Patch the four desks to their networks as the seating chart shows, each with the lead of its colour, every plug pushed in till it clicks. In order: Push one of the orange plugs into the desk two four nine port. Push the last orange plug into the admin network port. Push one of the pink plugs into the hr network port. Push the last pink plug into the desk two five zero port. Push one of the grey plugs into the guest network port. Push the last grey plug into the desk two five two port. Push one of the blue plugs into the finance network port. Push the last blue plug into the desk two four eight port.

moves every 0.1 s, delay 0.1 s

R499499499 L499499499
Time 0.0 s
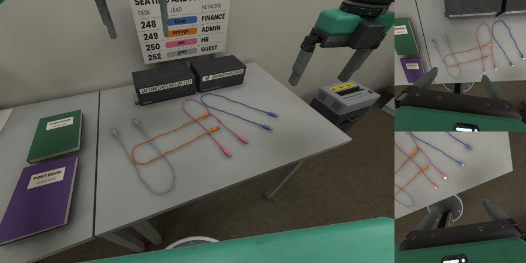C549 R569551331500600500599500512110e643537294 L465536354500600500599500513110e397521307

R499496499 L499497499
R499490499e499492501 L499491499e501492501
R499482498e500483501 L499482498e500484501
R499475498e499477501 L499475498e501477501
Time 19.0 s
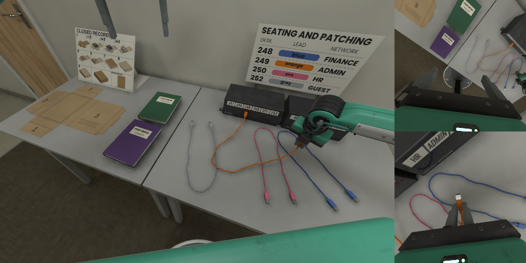C549 R607631348516597520578500438013e658558267 L465536354500600500599500513110e397521307

R533508529500474499500
R522509527500485499500
R512507523
R505504515
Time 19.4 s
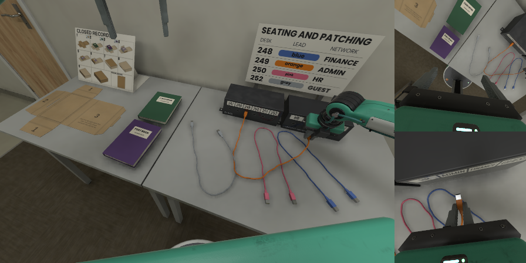C549 R619634359509597524593500464013e657559267 L465536354500600500599500513110e396521307

R503500509
R501498504
hold
R499499500
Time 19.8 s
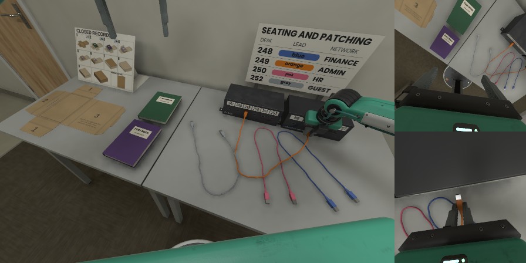C549 R621636364509597524594500465013e657559270 L465536354500600500599500513110e396521307

hold
hold
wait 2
R501499500
R502499502
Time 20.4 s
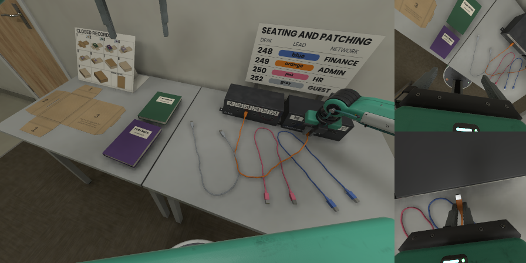C549 R621636364509597524594500465013e656559271 L465536354500600500599500513110e396521307

R502498505
R503498508
R503498508e497497509 Le502501501
R502499507
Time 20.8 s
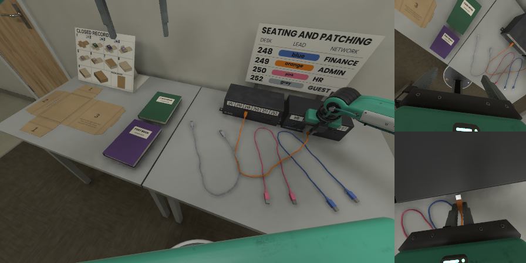C549 R622636366509597524594500465013e656559272 L465536354500600500599500513110e396521307

R502498506
R503500507
R502500507
R502500507
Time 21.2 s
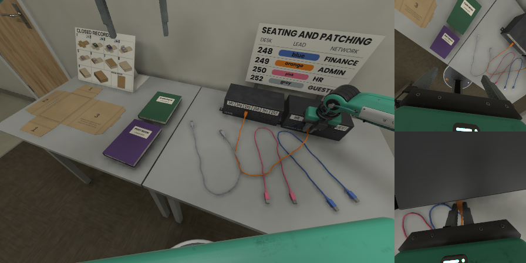C549 R623635369509597523594500465013e655558275 L465536354500600500599500513110e397521307

R503500509
R503500508
hold
R503500507
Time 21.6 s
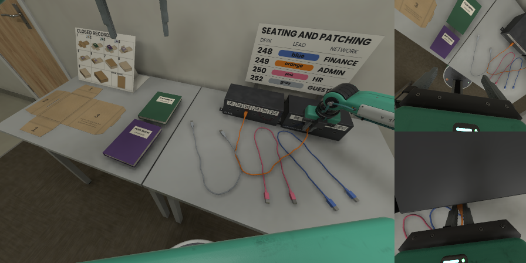C549 R624635371509597522594500465013e655558277 L465536354500600500599500513110e397521308

hold
hold
R501500502
R499500498
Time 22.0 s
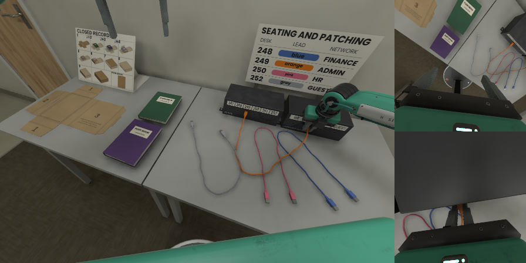C549 R624635371509597523594500465013e655558276 L465536354500600500599500513110e397521308

R499500497
hold
hold
hold
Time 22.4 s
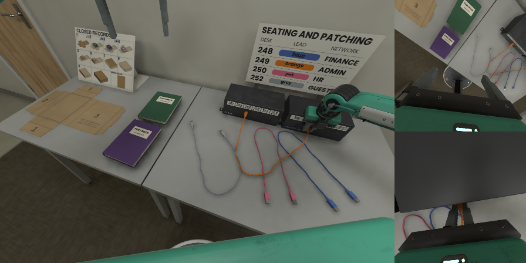C549 R624635370509597524594500465013e655558274 L465536354500600500599500513110e397521307

R498499498500499500514
hold
R499499498500500500500
hold
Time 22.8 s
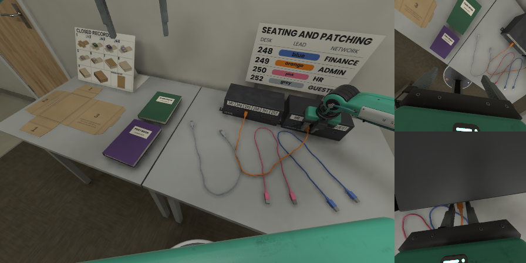C549 R623635370509597524594500465027e655558274 L465536354500600500599500513110e397521307

R499497499
R498489495
R494480489500501500500
R486479475500505500500
R479484464500512500500
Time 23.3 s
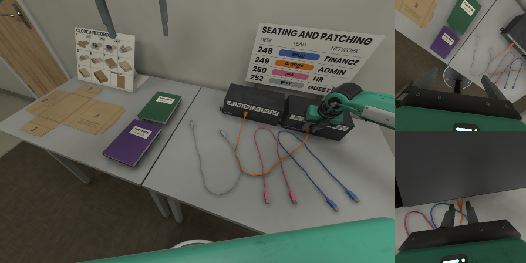C549 R622632367509597524594500465027e656558272 L465536354500600500599500513110e397521307

R479492464500524500500
R482497469500535500500
R485500473499540500500
R485500473499541500500
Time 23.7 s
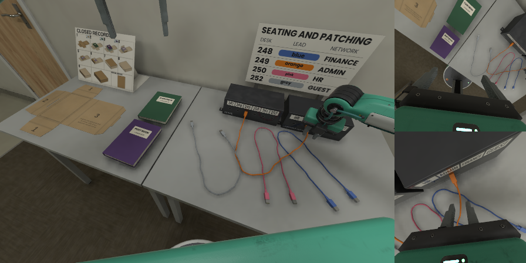C549 R615628354517596520577500437027e657558268 L465536354500600500599500513110e397521307

R485499473500541500500e496498513
R485498473500541500500e497498512
R485499472500541500500e497499512
R484500472499541500500e497501511
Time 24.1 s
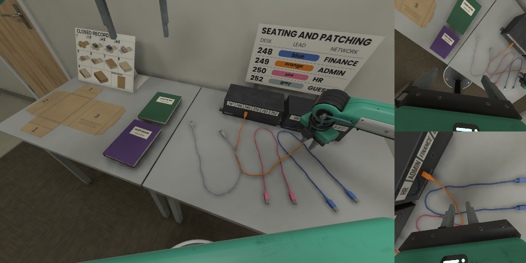C549 R609628343525597508529500404027e656558272 L465536354500600500599500513110e397521307

R483499473499541500500e497500510
R483499473500541500500e498500507
R483499472500541500500e499500504
R483499472500541500500e499501502
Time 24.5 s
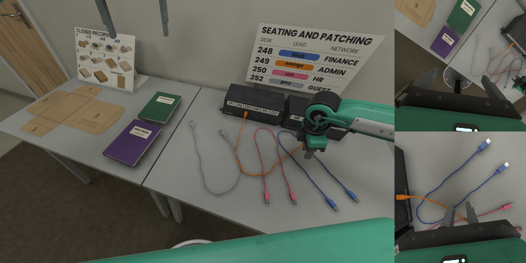C549 R602628332525597492470500405027e655558274 L465536354500600500599500513110e397521307

R482499473500541500500
R481499473499541500500
R481499474499541500500
R481499473500541500500
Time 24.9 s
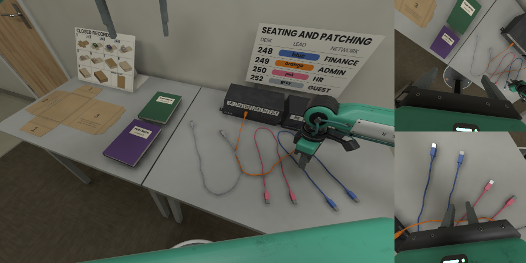C549 R594628321516597480422500438027e655558274 L465536354500600500599500513110e397521307

R480500472500540500500
R479501471500538500500
R482506473500526500500
R487511478500512501500
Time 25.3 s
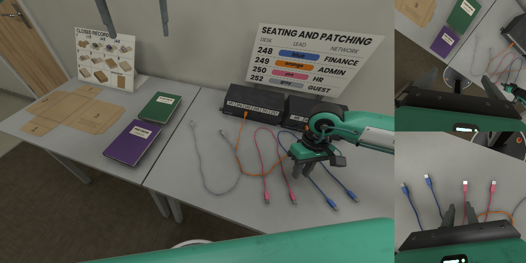C549 R586629310503597474400500491027e657559269 L465536354500600500599500513110e397521307

R493511486
R497509493
R499505497
R499502498
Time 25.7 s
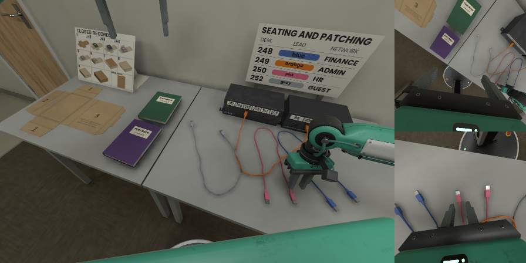C549 R583634304499597474400500501027e658560267 L465536354500600500599500513110e397521307

R499500499
hold
hold
R501509497500498500500
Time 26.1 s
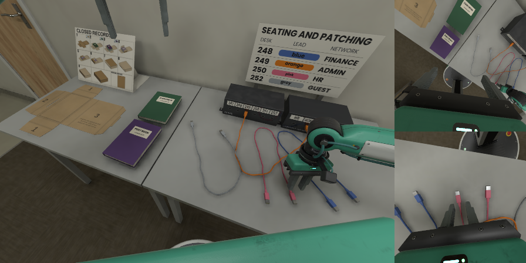C549 R583634303499597474400500501027e658560267 L465536354500600500599500513110e397521307

R502519496500496500500
R502523495500496499500
R501520494500497500500e498500508
R500514495500498500500e498499506
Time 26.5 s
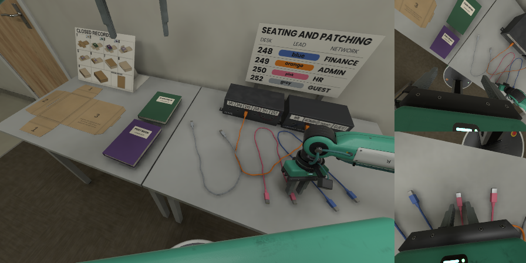C549 R584642302501596474400500496027e657561268 L465536354500600500599500513110e397521307

R499508497
hold
hold
R500500499500500500473
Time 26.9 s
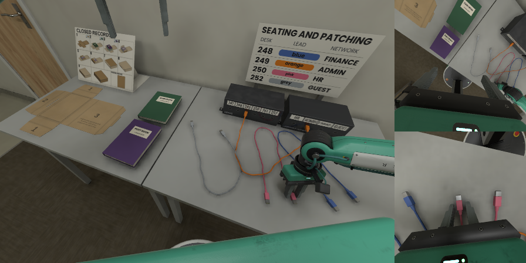C549 R584645301501596474400500495027e657561269 L465536354500600500599500513110e397521307

hold
hold
hold
hold
hold
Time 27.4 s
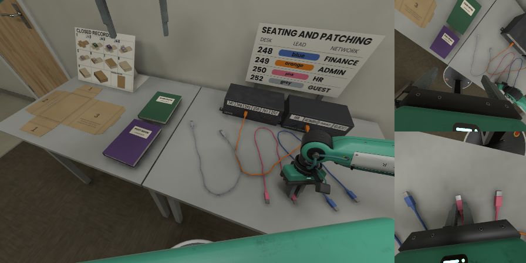C549 R584645301501596474400500495013e657561269 L465536354500600500599500513110e397521307

R498488499
R499477501500498500500
R505471512501488500500
R510473523501476500500
